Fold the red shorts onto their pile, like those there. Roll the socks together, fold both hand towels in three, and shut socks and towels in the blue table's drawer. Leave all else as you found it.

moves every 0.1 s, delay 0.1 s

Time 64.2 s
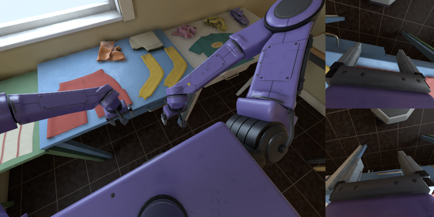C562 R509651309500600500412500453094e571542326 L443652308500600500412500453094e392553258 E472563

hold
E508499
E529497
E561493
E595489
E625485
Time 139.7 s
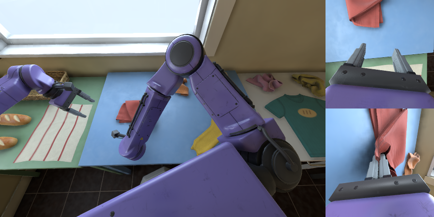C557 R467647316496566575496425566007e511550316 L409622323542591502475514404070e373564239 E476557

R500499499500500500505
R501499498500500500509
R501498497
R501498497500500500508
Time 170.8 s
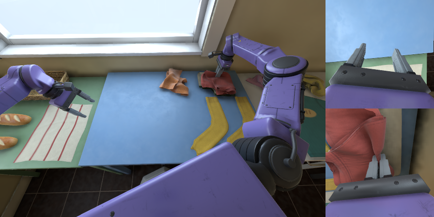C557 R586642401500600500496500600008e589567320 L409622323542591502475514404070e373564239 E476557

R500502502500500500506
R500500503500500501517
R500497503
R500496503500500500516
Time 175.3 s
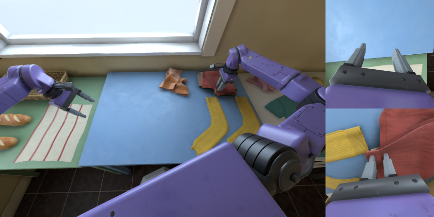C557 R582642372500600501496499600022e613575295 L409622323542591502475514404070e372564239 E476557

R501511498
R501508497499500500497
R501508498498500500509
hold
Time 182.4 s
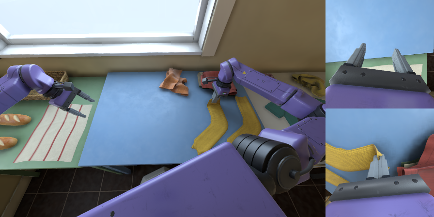C557 R569642349500600494494506600003e618584283 L409622323542591502475514404070e373564239 E476557

R489455479503500500500
R486455479502500500500
R483455478
R480455478501500500500
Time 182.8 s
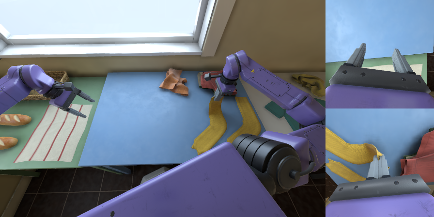C557 R566628343500600498494502600003e619585280 L409622323542591502475514404070e372564239 E476557

R478455478
R476456478501500500500
R474457479
R472459479501500500500
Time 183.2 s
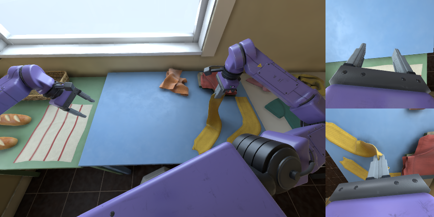C557 R560615337500600499495501600003e618583282 L409622323542591502475514404070e372564239 E476557

R471460480
R471462480
R470463480
R469464481
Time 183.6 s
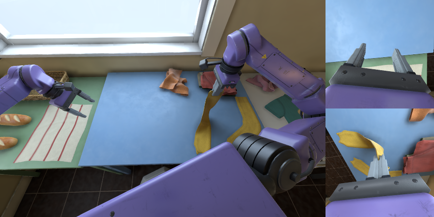C557 R550601329500600500495500600003e616576290 L409622323542591502475514404070e373564239 E476557

R467464481
R465464482
R462464482
R460465482
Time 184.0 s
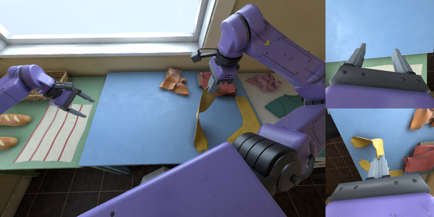C557 R539589323501600500495500600003e611565298 L409622323542591502475514404070e372564239 E476557

R459467482
R458469482
R457471483
R456474483
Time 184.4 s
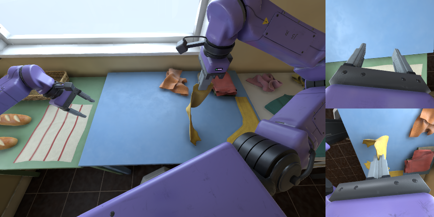C557 R527579318501600500495500600003e602552305 L409622323542591502475514404070e373564239 E476557

R455478483
R454482484e461474520
R453486484
R453489484
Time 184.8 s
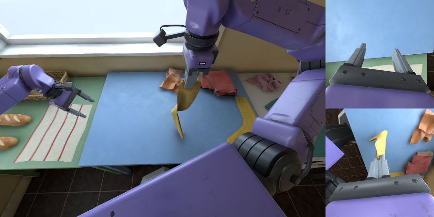C557 R514572313501600500495500600003e593544309 L409622323542591502475514404070e373564239 E476557

R452491484
R451492485
R450493485
R451494486
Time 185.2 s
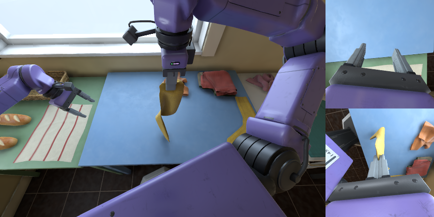C557 R499569307501600500495500600003e579537314 L409622323542591502475514404070e373564239 E476557

R454496488
R462498490
R471499493
R482500496
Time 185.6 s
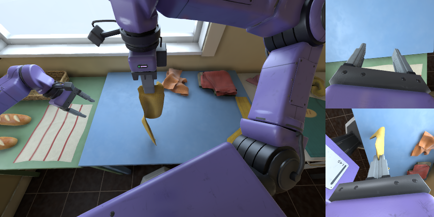C557 R484567303501600500495500600003e563532317 L409622323542591502475514404070e373564239 E476557

R491500498501500501500
hold
hold
hold
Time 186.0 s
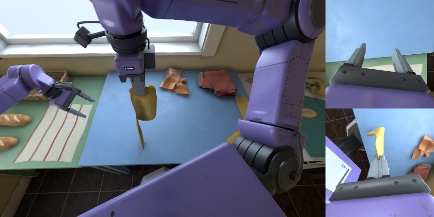C557 R480567302500600500494500600003e560531317 L409622323542591502475514404070e373564239 E476557

hold
hold
hold
hold
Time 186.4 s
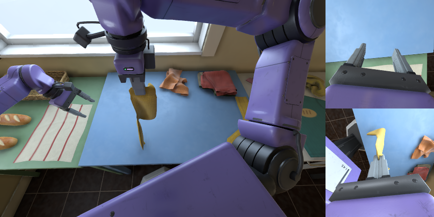C557 R480567302500600500494500600003e561531317 L409622323542591502475514404070e373564239 E476557

hold
hold
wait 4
R497500500500503500500
R493500500500506500500
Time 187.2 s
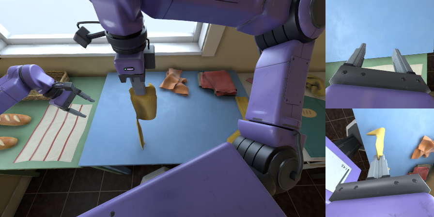C557 R480567302500600500495500600003e560531317 L409622323542591502475514404070e372564239 E476557

R486500500500512500500
R482500499500516500500
R478500499500520500500
R476500499500523500500
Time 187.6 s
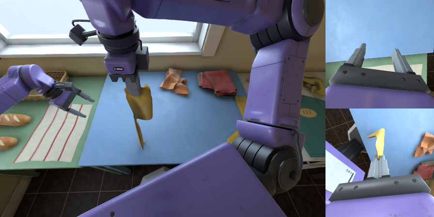C557 R476567302500600500507500600003e557531317 L409622323542591502475514404070e373564239 E476557

R476500500500524500500
R478500500500525500500
R479500500501525500500
R481500500501525501500
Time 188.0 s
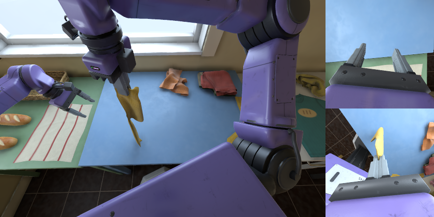C557 R468567302501600500536500593003e548530317 L409622323542591502475514404070e373564239 E476557

R483500501501525501500
R485500502500525501500
R487500502500525500500e487504501
R490501502500525500500e489504501
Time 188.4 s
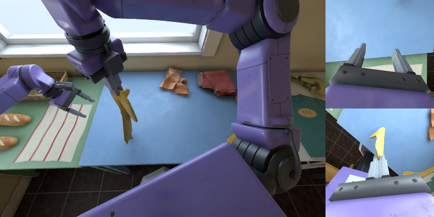C557 R463567302500600500560500580003e543530316 L409622323542591502475514404070e373564239 E476557

R492501503500525500500
R494502503500525500500
R496504506500522500500
R498509508500519500500
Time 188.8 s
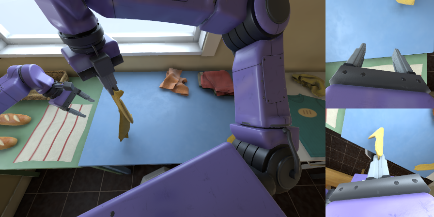C557 R461567303500600500578500563003e541530317 L409622323542591502475514404070e373564239 E476557

R499520513500514500500
R500529517500510500500
R500534520500504500500
R502533521500498500500
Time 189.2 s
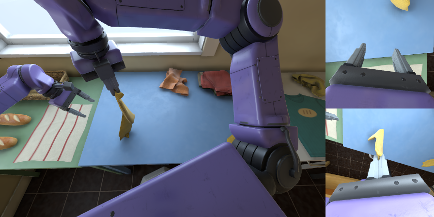C557 R460574307501600500586499550003e541533319 L409622323542591502475514404070e373564239 E476557

R505531520500492500500
R509529520500488500500
R513528521500486500500
R516528521500486500500
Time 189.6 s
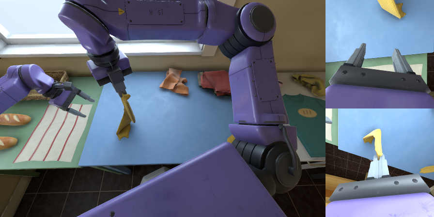C557 R462584314501600500582500557003e544538322 L409622323542591502475514404070e373564239 E476557

R517527522500486500500
R517527522500486500500
R516526522500484500500
R515526521500482500500
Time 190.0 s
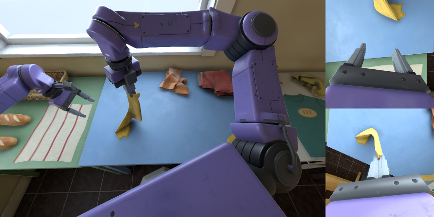C557 R467593321501600500571500571003e551544325 L409622323542591502475514404070e373564239 E476557

R515526521500480500500
R515526521500478500500
R515525521500476500500
R515525521500475500500
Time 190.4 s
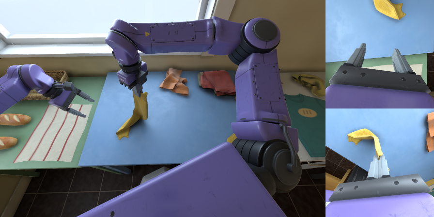C557 R471601327501600500555500583003e554546326 L409622323542591502475514404070e373564239 E476557

R514525521501475500500
R513525521501475500500
R510525521500475500500
R508526522500476500500
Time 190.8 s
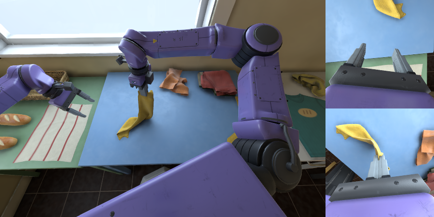C557 R476610335501600500527500596003e559551327 L409622323542591502475514404070e372564239 E476557

R504526523500480500500
R502526524500485500500
R500526524500490500500
R499526525500492500500
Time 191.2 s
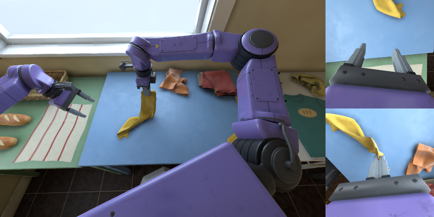C557 R477618343501600500508500600003e559554328 L409622323542591502475514404070e373564239 E476557

R499526526501492501500
R499526527501492501500
R499526527501493501500
R499526527500493500500
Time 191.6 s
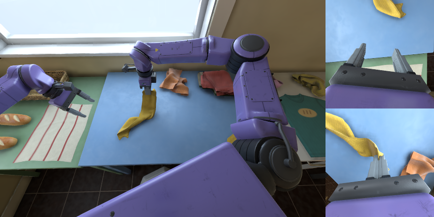C557 R477626351500600500500500600003e557558330 L409622323542591502475514404070e373564239 E476557

R499526527500494500500
R498526527
R499526527
R498526527
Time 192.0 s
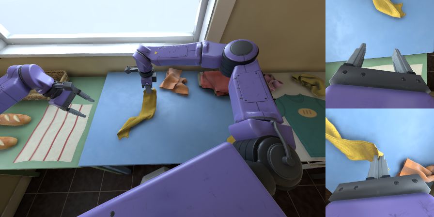C557 R476635360500600500495500600003e553562331 L409622323542591502475514404070e373564239 E476557

R498525527
R498525526
R498523525
R498522523
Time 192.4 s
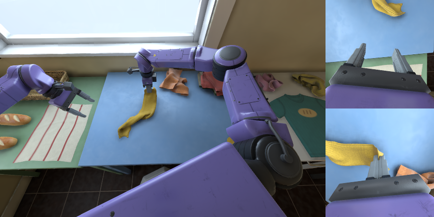C557 R476643368500600500495500600003e548567331 L409622323542591502475514404070e373564239 E476557

R498518519
R499513515
R499508509
hold
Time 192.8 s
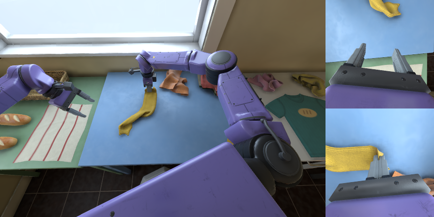C557 R475648373500600500495500600003e544571331 L409622323542591502475514404070e373564239 E476557

hold
hold
hold
L505501498500500501496
L510503495500500503488
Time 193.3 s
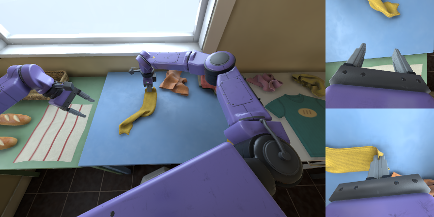C557 R475648374500600500495500600003e544571331 L409622323542591502475514404069e373564239 E476557

L518505492500499505500
L524507489500498507492
L529510487499498509500
L532513486499498510490
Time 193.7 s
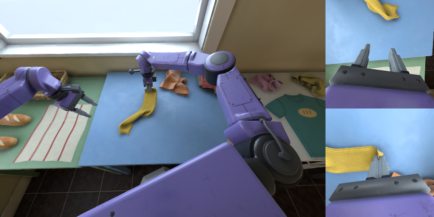C557 R475648374500600500495500600003e544571331 L416624320536593503476512404050e372563238 E476557

L533515486499498511500
L533517486499497511492
L533518486499497511500
L532519487498497510490
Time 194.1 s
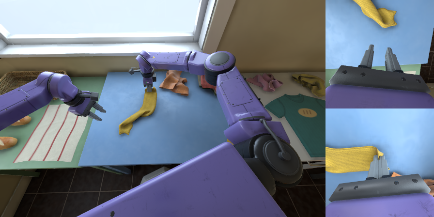C557 R475648374500600500495500600003e544571331 L426629315524597502477508403032e374561241 E476557

L531520488498498510500
L530521489499498510496
L530523489499498511500
L530523489499498510500
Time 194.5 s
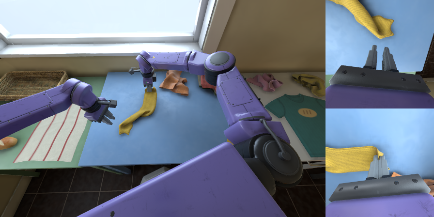C557 R475648374500600500495500600003e544571331 L436636312513599501479504402018e378560247 E476557

L530525490499499509500
L528527491500499508500
L522528493500500507500
L514528496500500505500
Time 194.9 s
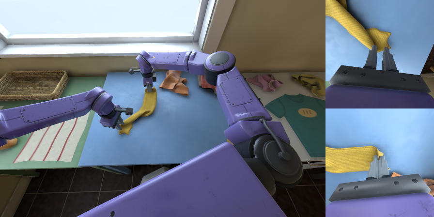C557 R475648374500600500495500600003e544571331 L444644309503600500480501402018e384561256 E476557

L507525497500500503500
L502521499
L500514499500503501500
L498507499500506500500
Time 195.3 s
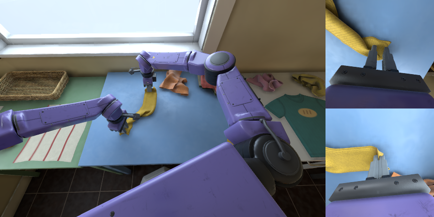C557 R475648374500600500495500600003e544571331 L446651308500600500480500402018e386564259 E476557

L497503499500511500500
L495503499500514500500
L494503498499518500500
L493503498499521500500
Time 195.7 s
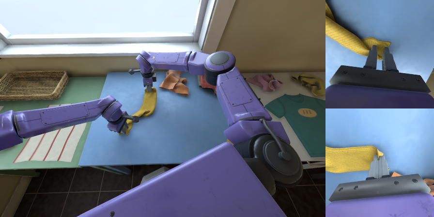C557 R475648374500600500495500600003e544571331 L445651308500600501469501405018e386564259 E476557

L493503498499522500500
L493503499499523500497
L492503499499523500509
L492503499499523500500
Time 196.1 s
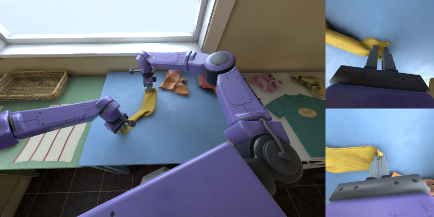C557 R475648374500600500495500600003e544571331 L443651308500600501445501417017e385562258 E476557

L492503500499523500500
L492503502499523500500
L492503503499523500500
L492503504499522500500
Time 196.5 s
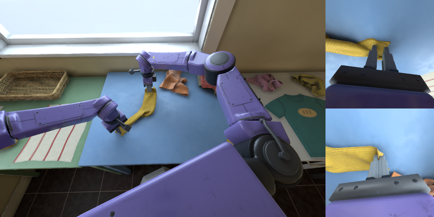C557 R475648374500600500495500600003e544571332 L441651308500600501426501433018e385561257 E476557

L492503505499521500500
L492503505499520500500
L493503505499516501500
L495503504499513501500
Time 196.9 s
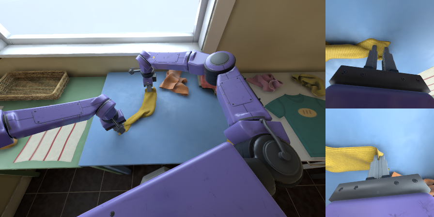C557 R475648374500600500495500600003e544571332 L440651310501600501414501449018e385561257 E476557

L496503503
hold
hold
hold
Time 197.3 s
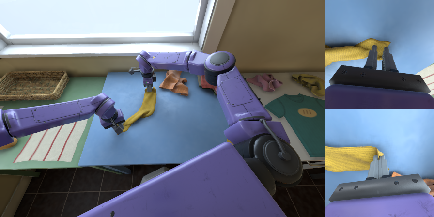C557 R475648374500600500495500600003e544571332 L439651311500600500410500457018e385560257 E476557

hold
R500499502500499500510 L499497500500500500500
R500498503500499500524 L498491500e498497497
L498481500e496494494
R500497503500500500513 L497473500500499499505
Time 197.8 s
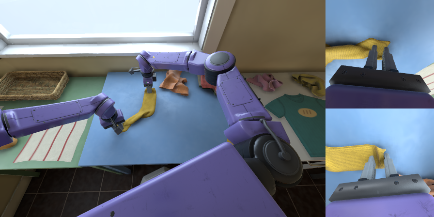C557 R475648374500600500494500600027e544571331 L439650310500600500410500457018e385559256 E476557

R500497503 L495468499499496497500
R500495503 L492466499499493494504
R500489505 L487467500499491492500
R499481507500500500506 L482467500499490491504
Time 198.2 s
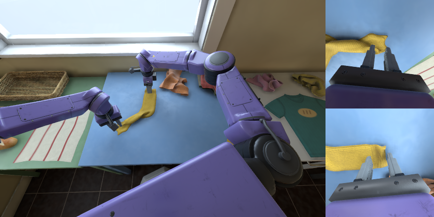C557 R475647375500600500494500600040e543571331 L437640310504600500412503453027e381556251 E476557

R500471508 L475469500499490491500
R503463506 L470470500499489491504
R511457497 L464472500499489491500
R520455486 L460475500499489491504
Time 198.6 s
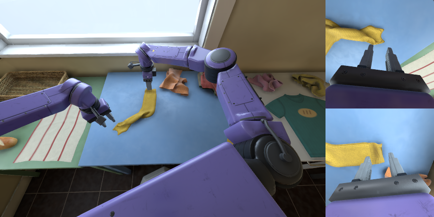C557 R475638377500600500494500600046e544565331 L429630310514599500419512443035e376555241 E476557

R532457473 L458479499499490492500
R542461464 L458483499499491493500
R548470462e563484489 L463487499499493494500
R551480465 L470491500499495496500
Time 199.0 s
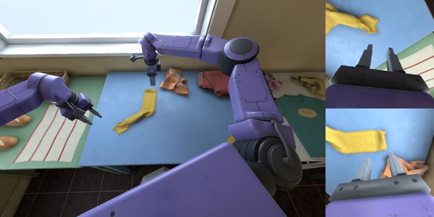C557 R483626371500600501494499600046e556559330 L418624310522598501426517435039e372556234 E476557

R553490471 L481495500499497497500
R554496476 L490498501
R557499480
R559500482
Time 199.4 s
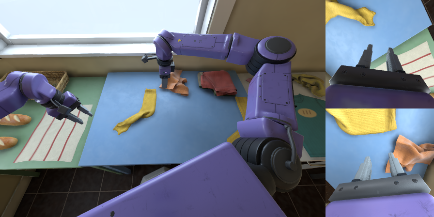C557 R502621361499600501494499600046e580557323 L410622310526596501430520432039e371557230 E476557

R561501483
R563501484
R565501485
R566501487
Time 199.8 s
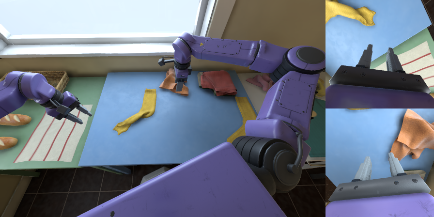C557 R521621356499600501494499600046e597560313 L410622310526596501430520432039e370557230 E476557

R567501489
R567501491
R567501493
R566501495
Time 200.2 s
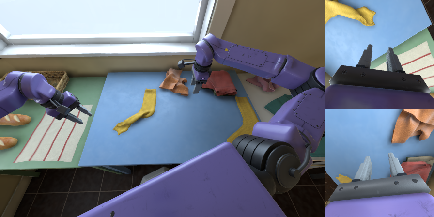C557 R539620353499600501494499600046e607567303 L410622310526596501430520432039e370557230 E476557

R566501498
R566502501499500499500
R568504503
R570505505498500499500
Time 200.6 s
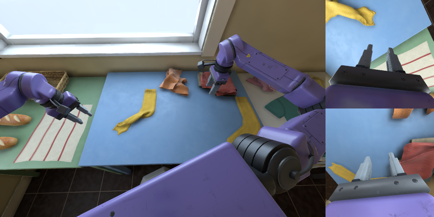C557 R562621352499600501494499600046e617580287 L410622310526596501430520432039e370557230 E476557

R573508505
R574510506498500498500
R574513507498500498500
R572515508
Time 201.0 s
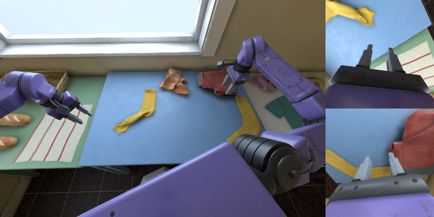C557 R585623354499600499494501600046e619584279 L410622310526596501430520432039e370557230 E476557

R567517508498500499500
R562519508498500499500
R553521509498500499500
R545524509498501499500
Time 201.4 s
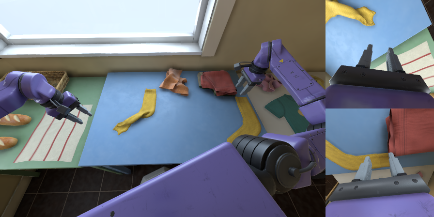C557 R603627356499600497494503600046e620585276 L410622310526597501430520432039e370557230 E476557

R534530510
R525535510
R516536509
R510532507
